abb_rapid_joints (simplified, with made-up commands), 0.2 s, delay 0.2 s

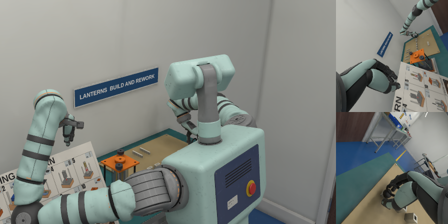R joints 82 62 -104 37 -113 131 -59, 475 -532 23, 0 0 -100, -100 4 0, 30, tips 13 18 104, 20 61 105, 5 61 105. L joints 60 52 8 123 139 -132 59, 426 198 324, 10 -14 -99, -58 80 -17, 9, tips 13 -29 105, 18 -50 105, 4 -50 106. Torso joints 201. Base. Camera -573 1013 957, 57 -73 -39, -78 -63 5
T_ROB_R: MoveAbsJ [82.1,62.5,-103.7,37.0,-112.6,130.8,-59.1], v10, fine, tool0;
T_ROB_R: g_MoveTo 29.9;
T_ROB_R: Set_thumb [12.9,18.3,104.1];
T_ROB_R: Set_index [19.9,60.8,105.0];
T_ROB_R: Set_middle [5.0,60.9,105.0];
T_ROB_L: MoveAbsJ [60.4,51.9,8.4,122.6,138.9,-132.0,59.3], v10, fine, tool0;
T_ROB_L: g_MoveTo 8.5;
T_ROB_L: Set_thumb [12.9,-29.0,104.8];
T_ROB_L: Set_index [17.7,-50.3,105.5];
T_ROB_L: Set_middle [3.5,-49.9,105.6];
Set_torso [201.1];
Set_base [0.0,0.0,0.0];

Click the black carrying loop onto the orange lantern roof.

T_ROB_R: g_MoveTo 20.1;
T_ROB_R: Set_thumb [13.0,23.4,104.1];
T_ROB_R: Set_index [19.9,55.0,105.0];
T_ROB_R: Set_middle [5.0,55.2,105.0];
T_ROB_L: g_MoveTo 8.4;
T_ROB_L: Set_index [17.7,-50.4,104.9];
T_ROB_L: Set_middle [3.6,-49.8,105.6];
Set_base [0.1,0.1,0.0];
